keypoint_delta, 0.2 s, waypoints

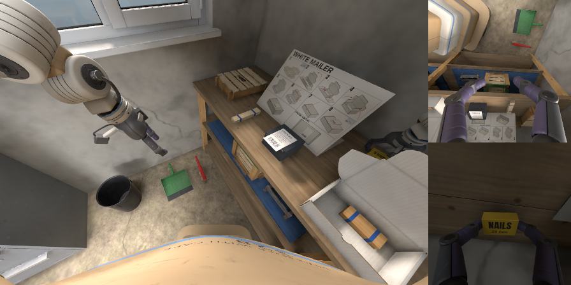R 672 493 314, 24 96 16, -56 0 83, 56, tips 0 -36 146, 0 36 146. L -170 350 266, 24 96 17, -57 0 82, 50, tips 0 33 146, 0 -33 146. Base. Head 0 52. Camera 531, 0 79 61, 100 0 0

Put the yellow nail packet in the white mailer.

R498469499492501513508501488t500505499i500492499 L500500500503500496498500504t500500500i500500500 B500500500
